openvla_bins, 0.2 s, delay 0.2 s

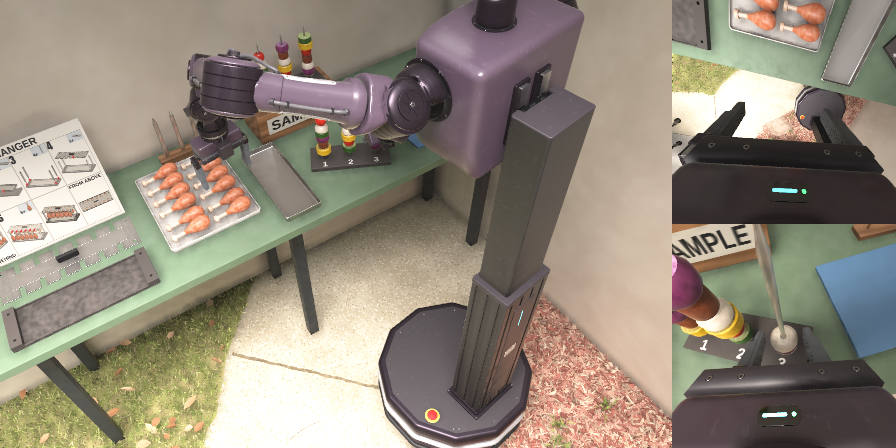R 121 -266 1758, -20 -3 98, 93 -31 18, 53. L -266 -126 1389, 7 65 76, 77 -51 37, 110. Base. Camera 1245, -7 -65 -76

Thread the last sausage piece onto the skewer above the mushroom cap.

135 135 115 128 128 128 123 128 128 128 128 128 128 255 128 128 128
